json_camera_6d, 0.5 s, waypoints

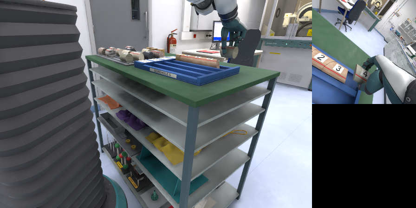R 308 -231 712, 6 89 46, 76 -34 56, 42, tips 15 18 124, 23 75 125, 6 76 125, -10 42 56, -22 42 51. Base. Camera 1060, 1 -91 -41
{"arm": {"position": [0.308, -0.231, 0.712], "rotation": [-0.649, -0.312, 0.694, 0.759, -0.340, 0.556], "gripper": 0.042, "thumb": [0.015, 0.018, 0.124], "index": [0.023, 0.075, 0.125], "middle": [0.006, 0.076, 0.125], "ring": [-0.010, 0.042, 0.056], "little": [-0.022, 0.042, 0.051]}, "base": [0.000, 0.000, 0.000]}

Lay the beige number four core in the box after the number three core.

{"arm": {"position": [0.305, -0.186, 0.734], "rotation": [-0.644, -0.311, 0.699, 0.762, -0.340, 0.551], "gripper": 0.028, "thumb": [0.017, 0.054, 0.112], "index": [0.022, 0.056, 0.121], "middle": [0.005, 0.057, 0.119], "ring": [-0.011, 0.042, 0.056], "little": [-0.021, 0.041, 0.051]}, "base": [0.000, 0.000, -0.001]}
